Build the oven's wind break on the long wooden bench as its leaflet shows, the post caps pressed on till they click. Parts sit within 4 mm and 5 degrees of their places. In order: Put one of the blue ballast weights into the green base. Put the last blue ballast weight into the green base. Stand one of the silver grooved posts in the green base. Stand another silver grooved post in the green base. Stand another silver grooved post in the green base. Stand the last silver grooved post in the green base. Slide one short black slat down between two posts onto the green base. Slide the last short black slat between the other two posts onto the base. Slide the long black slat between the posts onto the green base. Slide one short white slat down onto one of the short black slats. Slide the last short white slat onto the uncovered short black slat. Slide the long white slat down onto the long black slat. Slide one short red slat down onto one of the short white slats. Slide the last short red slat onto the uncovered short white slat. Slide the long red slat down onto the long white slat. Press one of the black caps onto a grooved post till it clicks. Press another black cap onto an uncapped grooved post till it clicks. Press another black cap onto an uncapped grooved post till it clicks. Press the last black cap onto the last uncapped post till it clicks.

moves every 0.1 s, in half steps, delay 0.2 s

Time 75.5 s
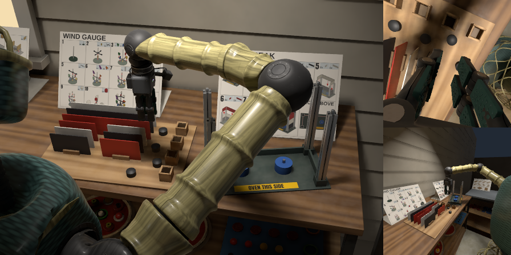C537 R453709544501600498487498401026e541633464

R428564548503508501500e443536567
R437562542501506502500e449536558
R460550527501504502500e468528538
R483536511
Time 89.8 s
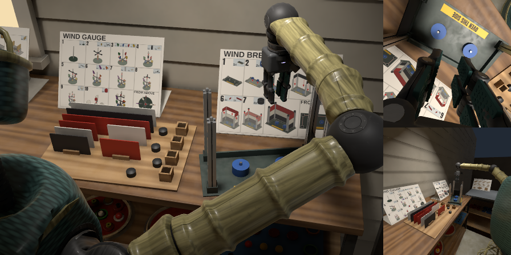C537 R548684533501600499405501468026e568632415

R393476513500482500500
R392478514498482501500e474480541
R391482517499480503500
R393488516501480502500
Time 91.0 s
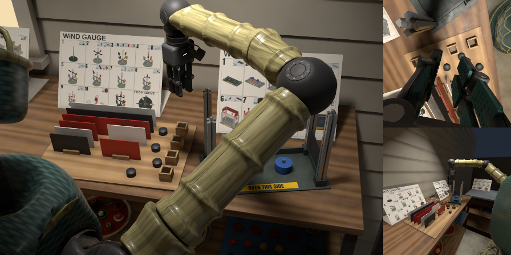C537 R479685542501600499428500430026e547622446

R399544514501480502500
R398542513501480502500
R398542513501480502500
R399542514500480500500
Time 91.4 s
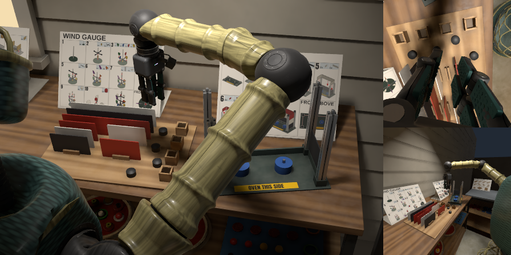C537 R455696546501600499441500419026e538624460

R399544514500480500500
R399544514501480502500
R402542515501482502500
R401542513501482502500
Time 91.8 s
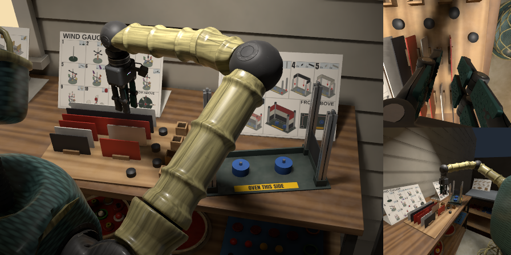C537 R436704549501600499452500412026e524627474

R398544513500480500500
R397542515500480500500
R400542516501480502500
R403542514501480502500
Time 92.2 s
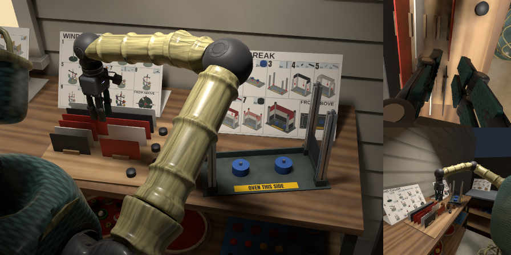C537 R414713552501600499465500406026e509632486

R413542510501482502500
R426540508501486502500
R456534506501492502500
R482528502
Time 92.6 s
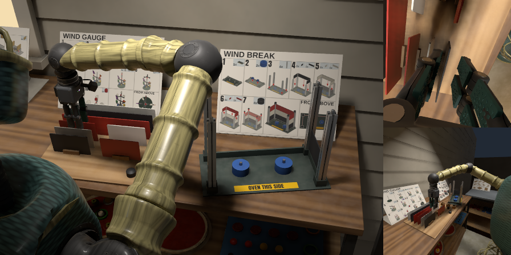C537 R394722554501600499478499402026e494639495

R498516501
hold
hold
hold
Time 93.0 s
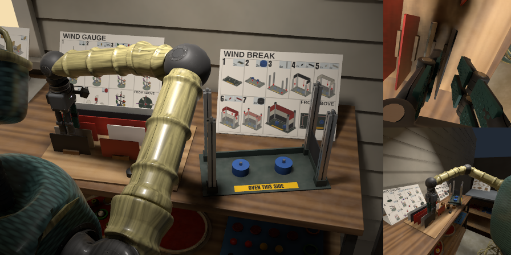C537 R390727555500600499481499402026e492641497

R500512500500500500495
R500524500
R499538498
R500542500
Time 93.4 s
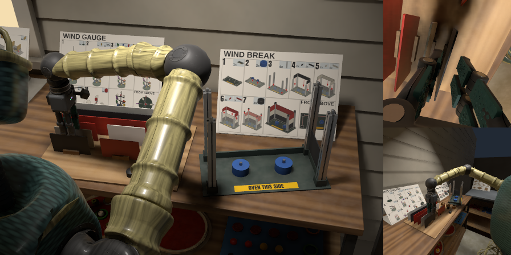C537 R390730555500600499481499402021e492642498

R500540500
R500530500
R499516498
hold
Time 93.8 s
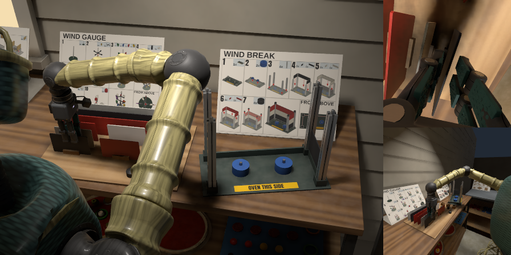C537 R390738555500600499481499402021e491646499

hold
R500500500500500500479
hold
hold
hold
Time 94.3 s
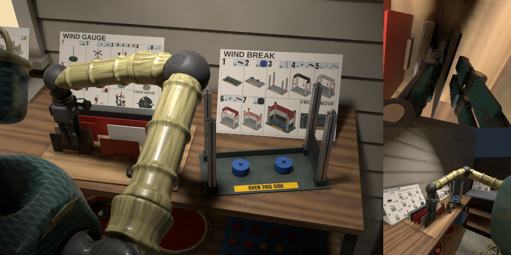C537 R390739555500600499481499402003e491646499

hold
hold
R500488500
R502470499
R506442498500502500500
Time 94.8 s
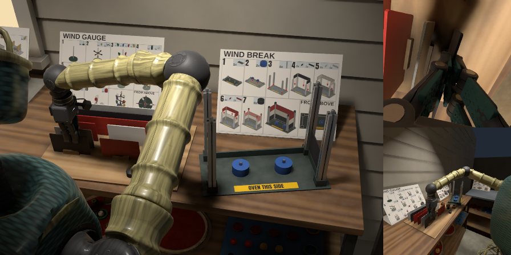C537 R390738555500600499481499402002e491646499

R514420496500506500500
R528408491500514500500
R543408488500524500500
R557418484500528500500
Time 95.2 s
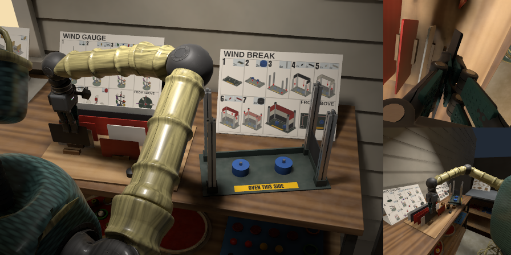C537 R394720554500600500473500404002e495638495

R567432482499528498500
R577448478497528499500
R587454476498530501500
R595456473500530500500
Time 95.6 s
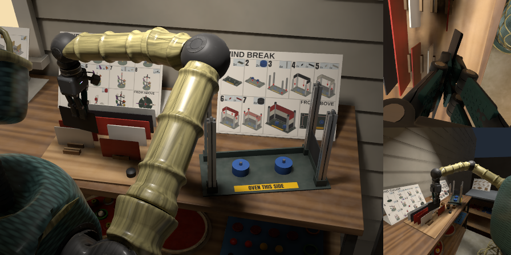C537 R409707550500600499453499411002e506628485

R598456473499530498500
R596456475499530498500
R596456475500530500500
R598456473500530500500
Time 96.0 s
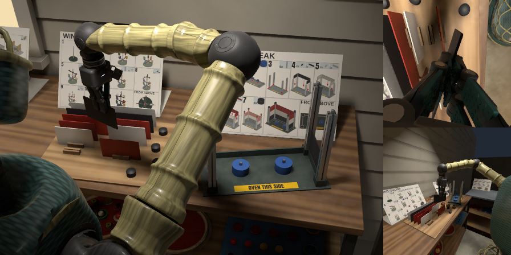C537 R430698544500600500435500424002e522622472

R597456472497530499500
R595456473497530499500
R596456475499530498500
R598456473499530498500
